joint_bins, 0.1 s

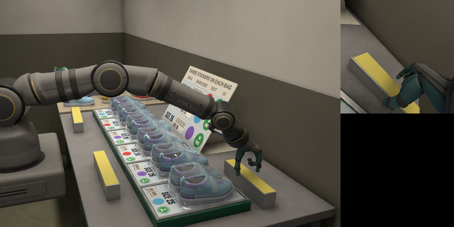R joints 11 71 -7 45 27 30 -29, 701 -125 34, 0 0 -100, 100 -2 0, 37, tips 12 5 104, 13 73 105, 5 37 61. Torso joints 582. Base. Camera 144 -904 505, 35 89 -30, 93 -36 1

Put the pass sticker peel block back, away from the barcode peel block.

127 123 126 130 127 132 130 112 128 128 128 128 128 128 128 128 128 128 128 128 128
